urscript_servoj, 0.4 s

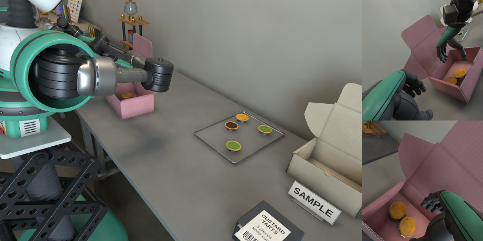R joints 86 10 -86 109 42 -100 96, 433 95 119, 0 1 -100, 100 -7 0, 71, tips 15 4 125, 21 90 125, 4 90 125, -13 90 121, -28 98 106. L joints 8 40 28 119 87 -89 -30, 430 305 170, 12 -28 -95, -67 68 -29, 40, tips 14 -19 124, 21 -74 125, 4 -74 125, -13 -75 121, -28 -76 109. Torso joints 216. Base. Camera -153 -807 594, 62 56 -54, 70 -72 5
servoj([1.5065, 0.1797, -1.5009, 1.8966, 0.7280, -1.7538, 1.6795]) # right
rq_move(67) # right
set_thumb([0.015, 0.004, 0.125]) # right
set_index([0.021, 0.090, 0.125]) # right
set_middle([0.004, 0.090, 0.125]) # right
set_ring([-0.013, 0.090, 0.121]) # right
set_little([-0.028, 0.098, 0.106]) # right
servoj([0.1435, 0.6935, 0.4853, 2.0810, 1.5123, -1.5451, -0.5264]) # left
rq_move(149) # left
set_thumb([0.014, -0.019, 0.124]) # left
set_index([0.021, -0.074, 0.125]) # left
set_middle([0.004, -0.074, 0.125]) # left
set_ring([-0.013, -0.075, 0.121]) # left
set_little([-0.028, -0.076, 0.109]) # left
set_torso([0.216])
set_base([0.000, 0.000, 0.0000])

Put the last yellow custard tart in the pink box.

servoj([1.4894, 0.4843, -1.4781, 2.2324, 0.7465, -1.8181, 1.7269]) # right
rq_move(66) # right
set_little([-0.027, 0.092, 0.108]) # right
servoj([0.1403, 0.6913, 0.4847, 2.0792, 1.5104, -1.5438, -0.5305]) # left
set_thumb([0.015, -0.020, 0.124]) # left
set_middle([0.004, -0.075, 0.124]) # left
set_little([-0.028, -0.077, 0.109]) # left
set_torso([0.217])
set_base([0.000, 0.000, -0.0002])
